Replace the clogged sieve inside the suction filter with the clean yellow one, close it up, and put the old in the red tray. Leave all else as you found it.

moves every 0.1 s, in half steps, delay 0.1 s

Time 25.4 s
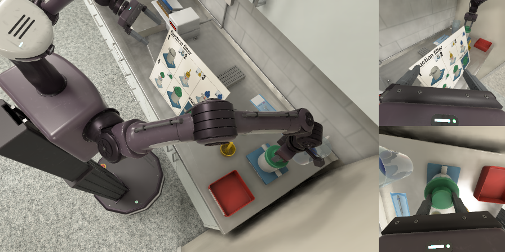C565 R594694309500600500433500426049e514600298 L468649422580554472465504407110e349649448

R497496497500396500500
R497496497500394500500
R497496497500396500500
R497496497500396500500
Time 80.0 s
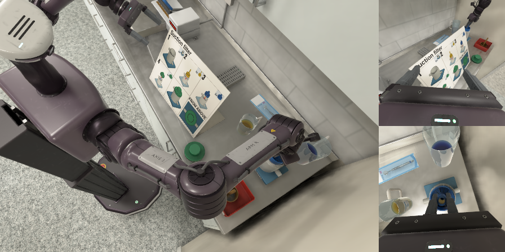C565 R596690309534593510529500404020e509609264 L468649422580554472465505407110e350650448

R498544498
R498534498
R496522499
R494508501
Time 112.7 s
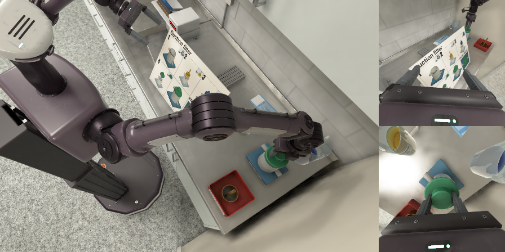C565 R595694309500600500596500473049e514599301 L468649422580554472465505407110e350649448

R498500500500610498500
R498500500500610498500
R498500500500610498500
R498500500500610498500
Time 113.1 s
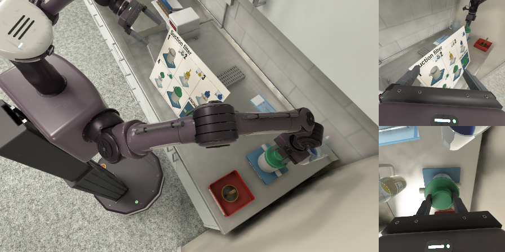C565 R595694309500600500545500411049e515601297 L468649422580554472465505407110e350649448

R498500500500610498500
R498500500500610498500
R498500500500610500500
R498500500500610500500
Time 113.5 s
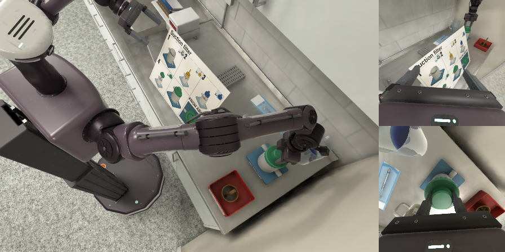C565 R595694309500600500464500407049e517605294 L468649422580554472465505407110e350649448

R498500500500610500500
R498500500500610500500
R498500500500610500500
R498500498500610500500
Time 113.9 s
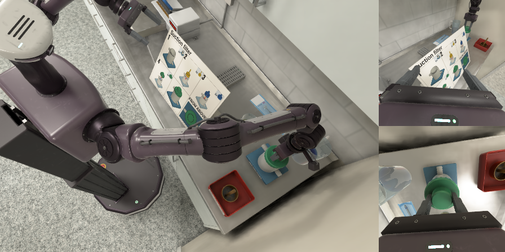C565 R595694309500600500407500464049e519610292 L468649422580554472465505407110e350649448

R498500498500610500500e507514505
R498500500500610500500e502504508
R496500501500610500500
R496500501500604500500e504506507
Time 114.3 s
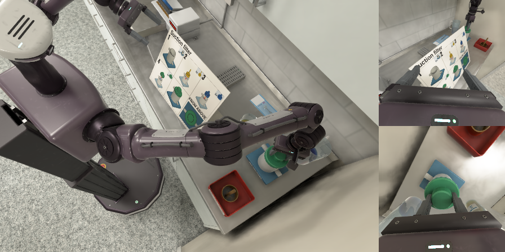C565 R595694309500600500410500543049e520612291 L468649422580554472465505407110e350649448

R496500499500568500504
hold
hold
hold
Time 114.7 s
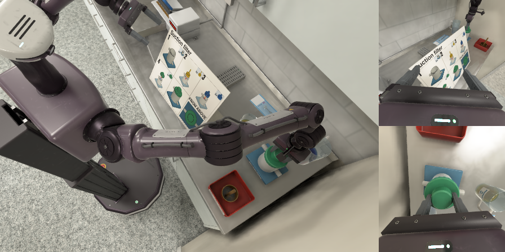C565 R595694309500600500433500574049e521613291 L469649422580554472465504407110e349649448

hold
R496498499500504500500
hold
hold
R496498499500504500521
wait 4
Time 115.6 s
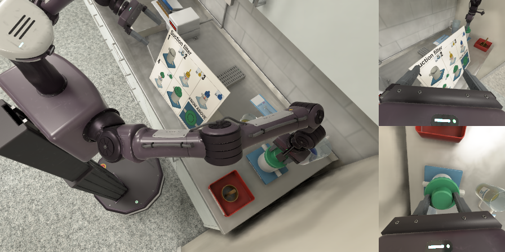C565 R595695309500600500434500575066e521613291 L469649422580554472465505407110e349649448

R496498501
R496486501
R496462501e494480518
R489444498499496494500e482462500
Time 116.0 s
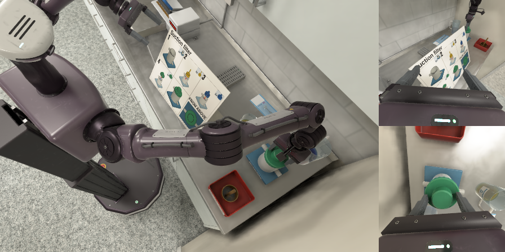C565 R595693309500600500434500575070e520612291 L469649422580554472464504407110e349649448

R477440497499490486500
R464452494498486480500
R457474493496482474500e456472412
R456490496495478470500e451484410
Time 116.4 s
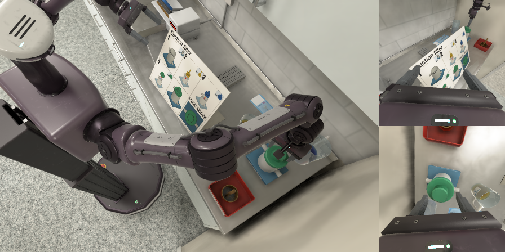C565 R590682308512599499429509569070e514604281 L468649422580554472464504407110e349650448

R455492500495478470500
R455492502496480472500
R457490501496480472500
R461492501497480476500
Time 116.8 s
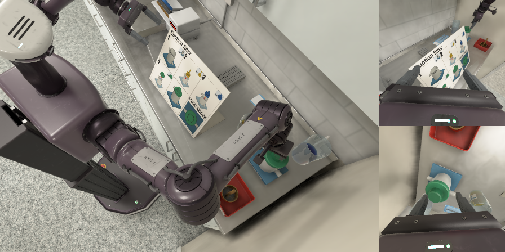C565 R581681308534594499423528557070e503604262 L469649422580554472464504407110e350650448

R467494499498484480500
R477496499499490486500
R487496499
hold
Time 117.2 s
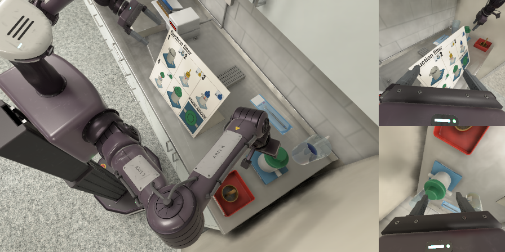C565 R575680308546589502422539548070e495605252 L468649422580554472464505407110e350650448

hold
hold
hold
hold
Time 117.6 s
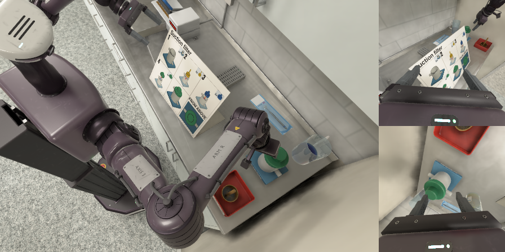C565 R575680308545589502422539548070e495605251 L469649422580554472464504407110e350650448

R498496498
hold
hold
hold
